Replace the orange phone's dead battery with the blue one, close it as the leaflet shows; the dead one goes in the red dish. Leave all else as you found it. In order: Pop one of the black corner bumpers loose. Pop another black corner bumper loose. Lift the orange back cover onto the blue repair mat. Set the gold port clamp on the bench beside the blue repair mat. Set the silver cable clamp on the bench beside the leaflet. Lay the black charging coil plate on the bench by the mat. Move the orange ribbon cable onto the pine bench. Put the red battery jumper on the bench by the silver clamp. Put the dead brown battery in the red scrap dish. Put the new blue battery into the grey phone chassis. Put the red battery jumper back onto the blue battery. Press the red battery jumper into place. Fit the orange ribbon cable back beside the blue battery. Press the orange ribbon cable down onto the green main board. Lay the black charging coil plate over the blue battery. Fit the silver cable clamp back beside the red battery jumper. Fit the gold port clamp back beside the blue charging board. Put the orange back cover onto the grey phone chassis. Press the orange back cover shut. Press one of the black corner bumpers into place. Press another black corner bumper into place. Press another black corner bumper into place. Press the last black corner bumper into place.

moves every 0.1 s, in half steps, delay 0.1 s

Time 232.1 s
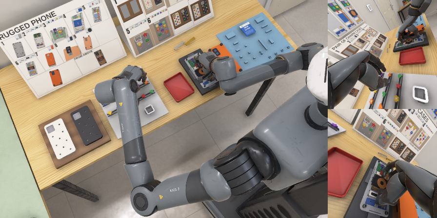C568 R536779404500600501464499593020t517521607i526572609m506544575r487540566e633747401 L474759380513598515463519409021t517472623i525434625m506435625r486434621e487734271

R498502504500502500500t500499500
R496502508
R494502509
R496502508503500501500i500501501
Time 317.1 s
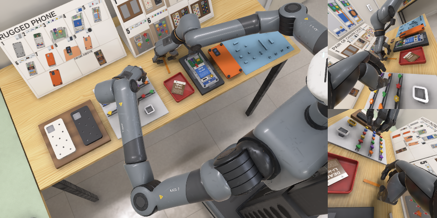C568 R496781417502600500401502487006t517530607i525562609m506544575r487540567e607715419 L473759380513598515463519409021t517472623i525434625m506435625r486434621e487734271

R498506501
hold
hold
R502508499
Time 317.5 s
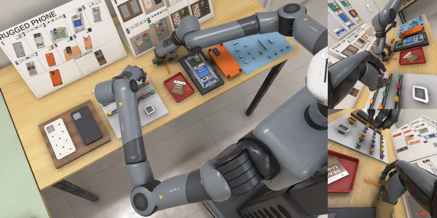C568 R496783417502600500401502487006t517530607i525562609m506544575r487540567e606715419 L473759380513598515463519409021t517472623i525434625m506435625r486434621e487734271

R502516499500502500500
R502518499
R500516500501500502500
hold
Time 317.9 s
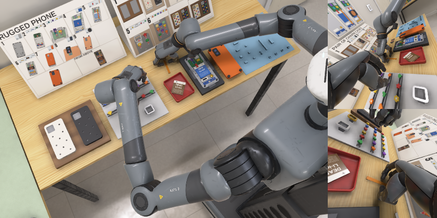C568 R496786417502600500401502487006t517530607i525562609m506544575r487540567e606717418 L473759380513598515463519409021t517472623i525434625m506435625r486434621e487734271

hold
hold
Rt500503500i500496500
hold
Rt500503500i500496500
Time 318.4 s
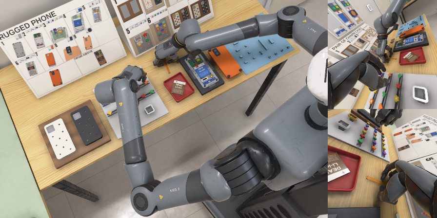C568 R496786417501600500401501487004t517532607i525560608m506544575r487540567e606717418 L473759380513598515463519409021t517472623i525434625m506435625r486434621e487734271

Rt500503501i500496501
R500500500i500496501
Rt500503500i500496500
R500502500t500504500i500495500
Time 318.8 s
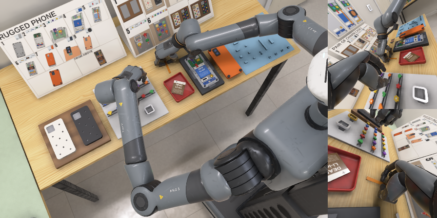C568 R496786417501600500401501487000t517535608i525554609m506544575r487540567e606717418 L473759380513598515463519409021t517472623i525434625m506435625r486434621e487734271

Rt500500499i500499499
Rt501503498i500497498m500500498r500500498
Rm500500497r500500497
Ri500496498m500500497
Rt501504499m500500497r500500497
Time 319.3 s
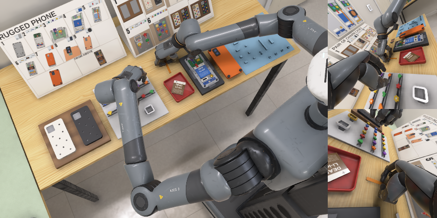C568 R496786417501600500401501487000t517535607i525554608m506544572r487540564e606717418 L473759380513598515463519409021t517472623i525434625m506435625r486434621e487734271

R500500500m500500497r500500497
R500488500m500500497r500500497
R500476500499500503500
R500466500498500504500i500497499m500500497r500501497
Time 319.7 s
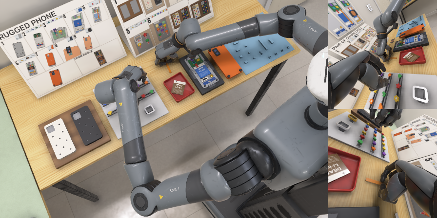C568 R496784417501600500401501487000t517536607i524553608m506544569r487540561e607716419 L473759380513598515463519409021t517472623i525434625m506435625r486434621e487734271

R503466501
R503466498499500503500
R511470498498500504500m500501498r500501499
R538482492498498501500
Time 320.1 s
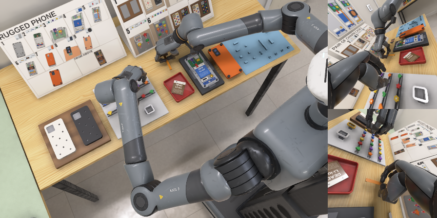C568 R497777417498600499401498488000t517536607i524552608m506544566r487542558e610714420 L473759380513598515463519409021t517472623i525434625m506435625r486434621e487734271

R566492483500496500500
R584496478498494501500
R590498477497494499500e584486514
R592500476499494498500
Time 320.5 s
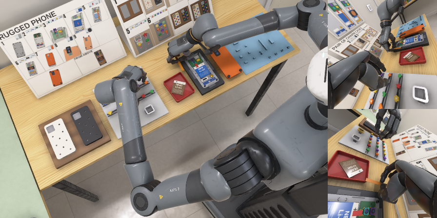C568 R514775412498600498401497484000t517536607i524552608m506545565r487542558e627712424 L474759380513598515463519409021t517472623i525434625m506435625r486434621e487734271

R592500476499492498500
R589500475499492498500
R586502477499494498500
R567508482499494498500
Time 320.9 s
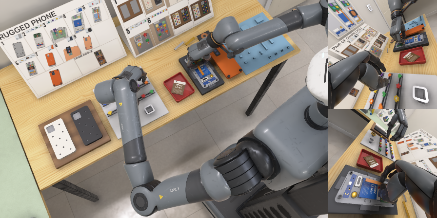C568 R533775407498600498402498479000t517536607i524552609m506545565r487542558e645709423 L473759380513598515463519409021t517472623i525434625m506435625r486434621e487734271

R543514489
R520512494
R506506498
hold
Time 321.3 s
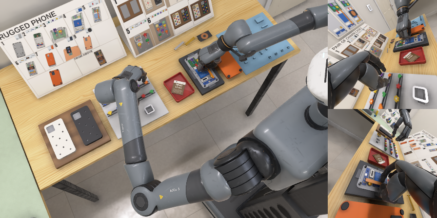C568 R539777406499600498403498478000t517536607i524552609m506545565r487542558e650708422 L473759380513598515463519409021t517472623i525434625m506435625r486434621e487734271

hold
R499504498501500494500
R496508498502500492500
R497510499501500494500
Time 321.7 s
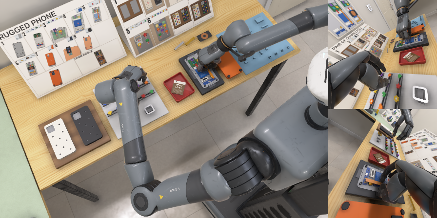C568 R539778405502600499403502478000t517536607i524552609m506545565r487542558e648708423 L474759380513598515463519409021t517472623i525434625m506435625r486434621e487734271

R500510500501500497500
hold
hold
hold
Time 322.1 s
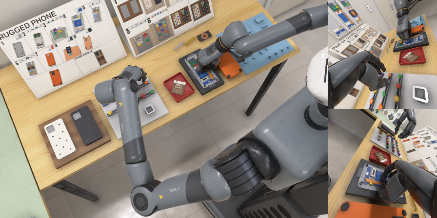C568 R539780405503600499403503478000t517536607i524552609m506545565r487542558e647709423 L473759380513598515463519409021t517472623i525434625m506435625r486434621e487734271

Rt500502499i500498499
Rt500501500i500499500
Rt500499500i500501500
Rt500498500i500502500
Rt500497500i500503500
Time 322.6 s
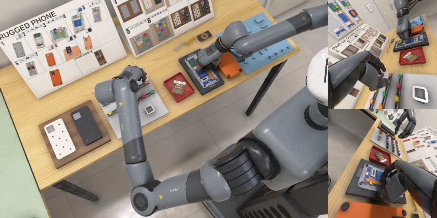C568 R539779405503600499403503478000t517536607i524553609m506545565r487542558e647709423 L473759380513598515463519409021t517472623i525434625m506435625r486434621e487734271

Rt500497500i500503500
Rt500494500i501507500m500499503r500499503
Rt500497500i501507500m500500505r500499505
Rm500499507r500499505
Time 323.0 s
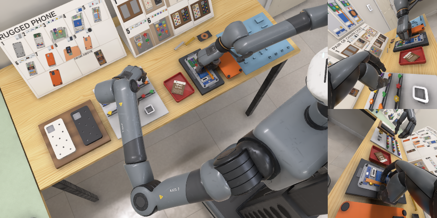C568 R539779405503600499403503478005t517530607i525560609m506544568r487541561e647709423 L473759380513598515463519409021t517472623i525434625m506435625r486434621e487734271

Rm500500506r500499505
Rm500500504r500499504
Rm500500503
hold
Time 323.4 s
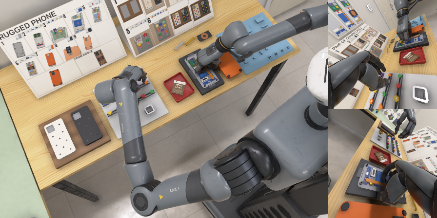C568 R539779405503600499403503478006t517530607i525562609m506544575r487540566e647709423 L473759380513598515463519409021t517472623i525434625m506435625r486434621e487734271

hold
R500492500500502500500t500494500i501506500
R500484500500506500500t500489500i501511500
R500480500500514500500t500486503i501515502
R502480499500522500500t500483509i501517509
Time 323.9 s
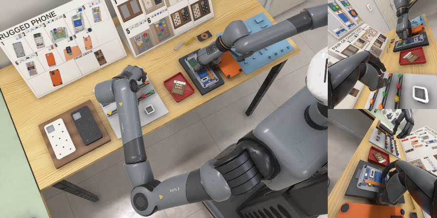C568 R539777405503600499402503483021t517521608i526573609m506544575r487540566e648709423 L473759380513598515463519409021t517472623i525434625m506435625r486434621e487734271

R500484500500528500500t499484514i501517516
R501492502500532500500t500486512i501512512
R501496502501534502500
R503498501501534502500
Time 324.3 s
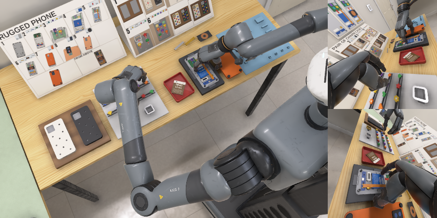C568 R539774406502600498400502506048t517502623i528591625m506544575r487540566e650712421 L473759380513598515463519409021t517472623i525434625m506435625r486434621e487734271

R502500499501532502500
R503500501501532502500
R503498501501534502500
R502498499503534501500e493520493
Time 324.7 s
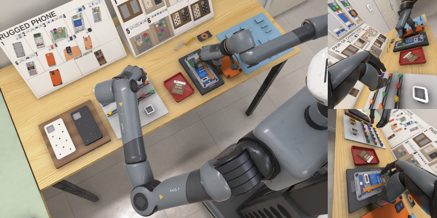C568 R539774406501600498405501532049t517502623i528591625m506544575r487540566e651718418 L473759380513598515463519409021t517472623i525434625m506435625r486434621e487734271

R502500499502532499500
R502500499500532500500
R503500501501532502500
R502498499503532501500
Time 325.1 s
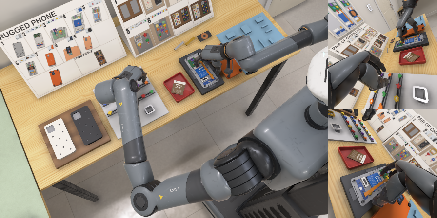C568 R540774406500600498416501554049t517502623i528591625m506544575r487540566e649723417 L473759380513598515463519409021t517472623i525434625m506435625r486434621e487734271

R503498498502534499500
R503500498502534499500
R502500499503532501500
R501500497501532502500
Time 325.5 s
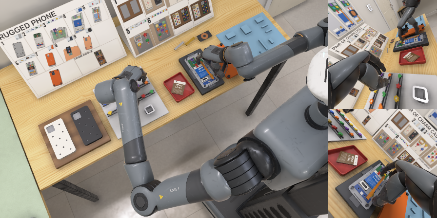C568 R540774406499600500432500574049t517502623i528591625m506544575r487540566e645729415 L473759380513598515463519409021t517472623i525434625m506435625r486434621e487734271

R501500497500532500500e472520494
R502498499502532499500
R502498499502534499500
R501500497502532499500
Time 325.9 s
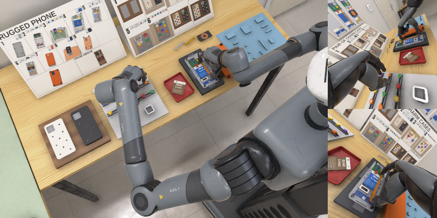C568 R541773405499600500453499588049t517502623i528591625m506544575r487540566e639734413 L473759380513598515463519409021t517472623i525434625m506435625r486434621e487734271

R501500497502518499500
hold
hold
R500502500501500502500
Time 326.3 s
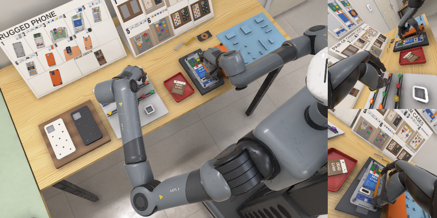C568 R541773405500600501460499592049t517502623i528591625m506544575r487540566e637735412 L473759380513598515463519409021t517472623i525434625m506435625r486434621e487734271

R500506500
R502508499501500502500
R502508499
R500506500
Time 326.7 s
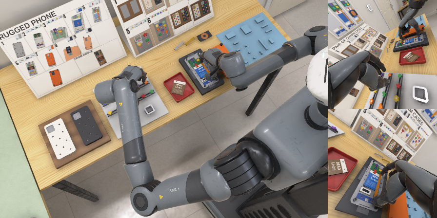C568 R541775405499600502461498592049t517502623i528591625m506544575r487540566e637736411 L473759380513598515463519409021t517472623i525434625m506435625r486434621e487734271

hold
hold
R499502503t500501500
R502502503
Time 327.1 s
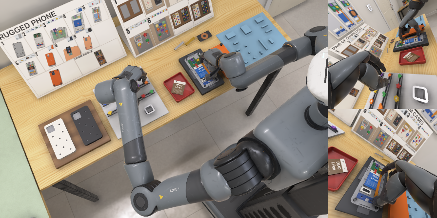C568 R541775405498600502460498592049t517501623i528590625m506544575r487540566e637736411 L473759380513598515463519409021t517472623i525434625m506435625r486434621e487734271

R504500499502502499500
Ri500500501
R501502497
R499502498t499500500
